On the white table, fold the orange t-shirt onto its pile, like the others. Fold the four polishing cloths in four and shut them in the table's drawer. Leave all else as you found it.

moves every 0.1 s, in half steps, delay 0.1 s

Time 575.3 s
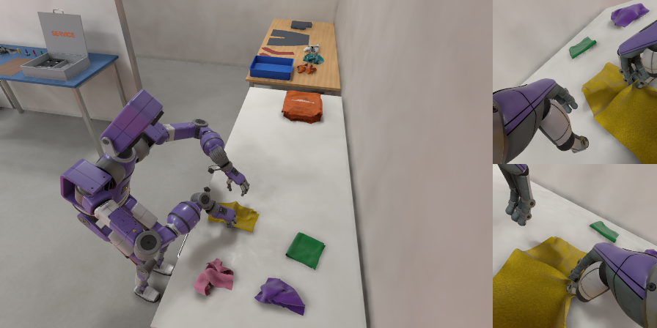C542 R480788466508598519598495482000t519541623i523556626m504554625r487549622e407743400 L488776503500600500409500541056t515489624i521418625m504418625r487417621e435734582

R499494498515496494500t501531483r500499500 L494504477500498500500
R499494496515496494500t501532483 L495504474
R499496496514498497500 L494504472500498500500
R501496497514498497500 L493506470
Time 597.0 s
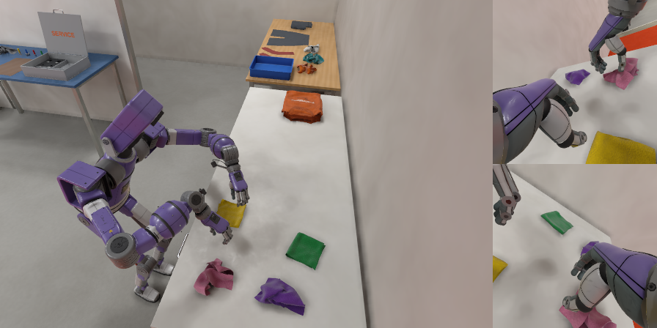C542 R474760427500600500594500465043t515518624i521576625m504576625r487577622e399719381 L490755471498599484450513585040t515480624i521425625m504426625r488425622e448733564

R523508539501498504500 L503500537506486498500
R526510548502498506500 L503500544507482495500
R528514554502498506500 L504500552509480495500
R529516555502498506500 L506500556509480497500e482478539
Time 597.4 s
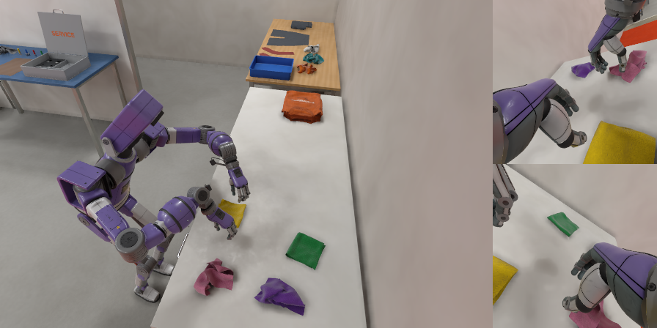C542 R479762436496600501594504465044t515518624i521576625m504576625r487577622e407719389 L490756479502599488441511580040t515480624i521425625m504426625r488425622e445732571

R526516554502498506500 L506500556509480497500e482480537
R524516555502498506500 L506500556509478495500
R522518554504498505500 L504500556509478495500
R520520554504498505500 L504500558506480493500
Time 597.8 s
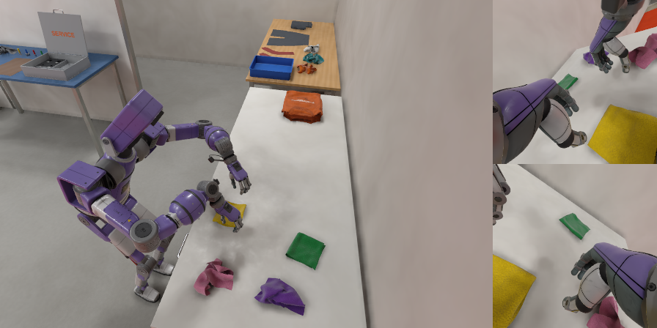C542 R484766447491600503594509467044t515517624i521576625m504576625r487577622e414720400 L492756491507600495429509570040t515480624i521425625m504426625r488425622e441728578

R518522555502496506500 L502502559502480493500
R517524553503496508500 L503504561497482492500
R517524551503496509500 L504504563496482489500
R517526551503496509500e521516556 L504506563495482487500
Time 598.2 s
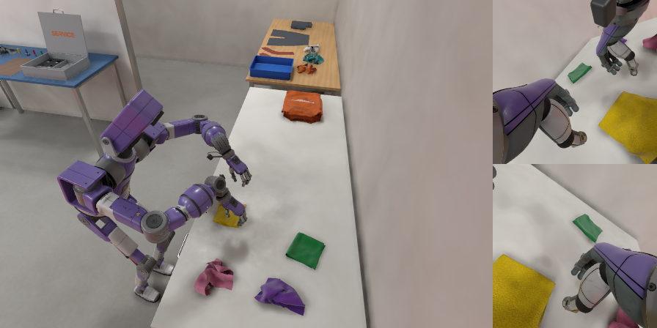C542 R488771459485599505594515470044t515517624i521576625m504576625r487577622e420722411 L493756505513599496420513559040t515480624i521425625m504426625r488425622e432725588

R515528552503496508500 L503506561494482489500
R514528548503498508500 L504508558495482491500
R511524541503498508500 L504508552497486491500
R507520530502498506500 L501506538497490492500
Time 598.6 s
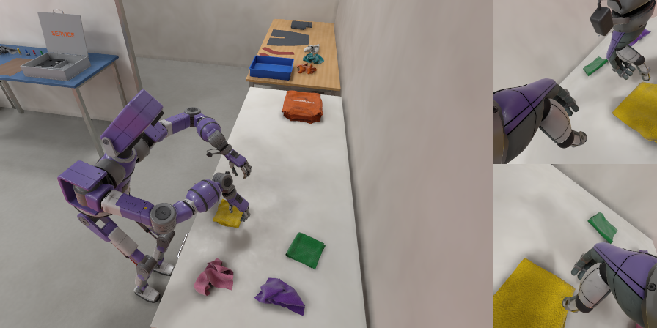C542 R491776470479597506593522472044t515517624i521576625m504576625r487577622e423725422 L494757517522597495415522547040t515480624i521425625m504426625r488425622e422719597

R505514519501498502500 L501504525498492494500
R503506509e504494511 L500502513
R501502502500500500500 L500500504
R500498500
